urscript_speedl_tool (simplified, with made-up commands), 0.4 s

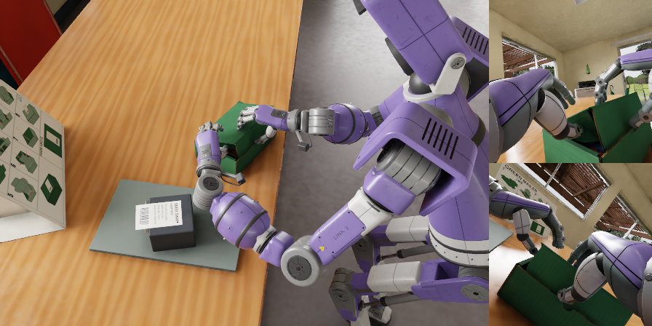R 30 878 940, -53 82 21, -76 -57 30, 50, tips 14 14 125, 21 79 125, 4 79 125, -13 80 122. L -49 873 913, 25 54 80, 35 72 -59, 39, tips 15 -17 124, 22 -71 125, 4 -71 125, -12 -72 122. Base. Camera 1737, 1 73 68, 100 -2 0

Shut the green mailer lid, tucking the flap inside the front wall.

right: speedl(in_tool([0.000, 0.000, 0.000, 0.00, 0.00, 0.00]), a=5)
right: rq_move(126)
right: set_thumb([0.000, 0.000, 0.000])
right: set_index([0.000, 0.000, 0.000])
right: set_middle([0.000, 0.000, 0.000])
right: set_ring([0.000, 0.000, 0.000])
left: speedl(in_tool([-0.054, 0.014, -0.107, -0.03, 0.03, -0.14]), a=5)
left: rq_move(163)
left: set_thumb([0.003, -0.007, 0.002])
left: set_index([0.000, 0.000, 0.000])
left: set_middle([0.000, 0.000, 0.000])
left: set_ring([0.000, 0.000, 0.000])
set_base([0.000, 0.000, 0.000])
